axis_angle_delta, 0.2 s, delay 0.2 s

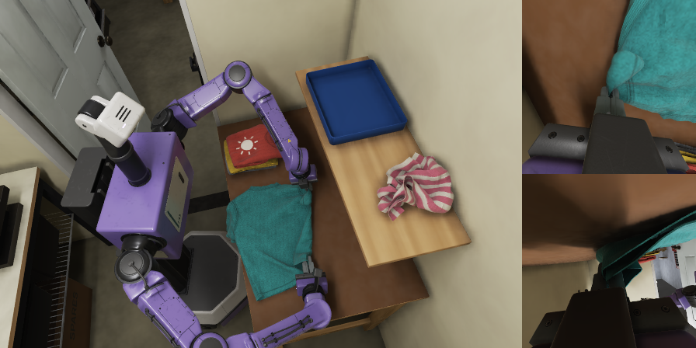R 535 -136 48, -10 88 -46, -99 -11 0, 7. L 548 147 64, 22 6 -97, -97 -2 -23, 4. Base. Camera 490 -502 1223, -9 52 -85, 100 4 -8

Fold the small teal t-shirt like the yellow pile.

right position: 4.0 1.4 -1.1; rotation: -0.47 -0.09 -0.88 2.6; gripper: 0.7
left position: 5.9 1.2 -2.0; rotation: 0.33 -0.89 -0.32 8.1; gripper: 0.6
base: 0.0 0.0 0.0
